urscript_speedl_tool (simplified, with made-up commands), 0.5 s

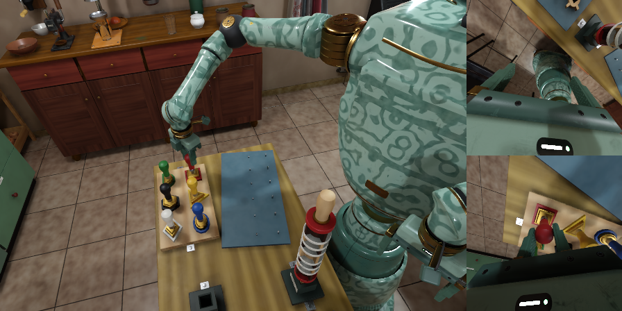R -194 700 696, 1 100 1, 71 0 -71, 33. L 325 590 242, -3 100 -2, -63 0 78, 110. Base. Camera 810, -4 70 71, 100 6 0

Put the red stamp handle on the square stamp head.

right: speedl(in_tool([0.000, 0.000, 0.015, 0.00, 0.00, 0.00]), a=5)
right: rq_move(255)
left: speedl(in_tool([0.000, 0.000, 0.000, 0.00, 0.00, 0.00]), a=5)
left: rq_move(0)
set_base([0.000, 0.000, 0.000])
